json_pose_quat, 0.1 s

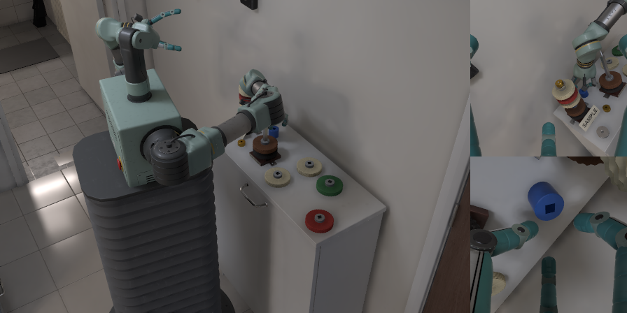R 544 210 77, 41 10 -91, 88 23 42, 48, tips 0 -21 147, 33 19 146, -32 19 147. L 239 381 421, 88 -47 -7, -47 -88 1, 142, tips 0 82 147, 71 -41 147, -71 -41 147. Base. Camera -183 -1300 1307, 27 72 -64, 93 -37 -2
{"right": {"position": [0.544, 0.210, 0.077], "rotation": [0.133, 0.598, 0.772, 0.171], "gripper": 0.048, "thumb": [0.000, -0.021, 0.147], "index": [0.033, 0.019, 0.146], "middle": [-0.032, 0.019, 0.147]}, "left": {"position": [0.239, 0.381, 0.421], "rotation": [0.167, 0.711, -0.174, 0.661], "gripper": 0.142, "thumb": [0.000, 0.082, 0.147], "index": [0.071, -0.041, 0.147], "middle": [-0.071, -0.041, 0.147]}, "base": [0.000, 0.000, 0.000]}

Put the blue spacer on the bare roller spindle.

{"right": {"position": [0.539, 0.218, 0.048], "index": [0.033, 0.019, 0.147], "middle": [-0.032, 0.019, 0.146]}, "left": {"position": [0.240, 0.382, 0.421], "rotation": [0.166, 0.710, -0.174, 0.661]}}
